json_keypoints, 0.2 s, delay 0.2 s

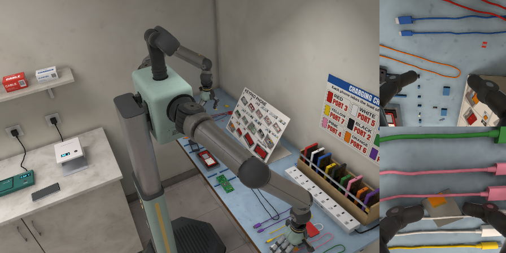R 316 -618 850, -1 1 -100, -100 -2 1, 45, tips 0 -32 128, 23 102 129, 0 31 130, -23 102 129. L 438 337 993, 0 1 -100, 100 -1 0, 64, tips 0 41 140, 23 -101 130, 0 -40 141, -23 -103 129. Base. Camera -286 -1141 2066, 29 75 -59, 90 -43 -10
{"right": {"points": [317.7, -619.2, 970.0, 348.3, -617.1, 849.6, 283.8, -618.5, 850.5], "thumb": [0.0, -31.7, 128.3], "index": [23.0, 102.4, 129.3], "middle": [0.0, 30.5, 130.1], "ring": [-23.0, 102.3, 129.0]}, "left": {"points": [437.6, 336.3, 1112.5, 479.8, 336.9, 992.6, 396.1, 337.3, 992.4], "thumb": [0.0, 41.3, 139.8], "index": [23.0, -101.3, 130.4], "middle": [0.0, -40.2, 141.4], "ring": [-23.0, -102.6, 129.0]}, "base": [0.0, 0.0, 0.000]}

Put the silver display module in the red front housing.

{"right": {"points": [317.4, -618.8, 969.1, 342.5, -616.8, 848.7, 288.8, -618.0, 849.5], "thumb": [0.0, -25.8, 129.3], "index": [23.0, 102.4, 129.4], "middle": [0.0, 25.5, 131.1], "ring": [-23.0, 102.4, 129.0]}, "left": {"points": [437.5, 335.9, 1112.6, 479.6, 336.5, 992.7, 396.2, 337.0, 992.5], "thumb": [0.0, 41.0, 139.7], "index": [23.0, -102.4, 129.5], "middle": [0.0, -40.8, 141.4], "ring": [-23.0, -102.6, 128.9]}, "base": [0.0, -0.1, 0.000]}
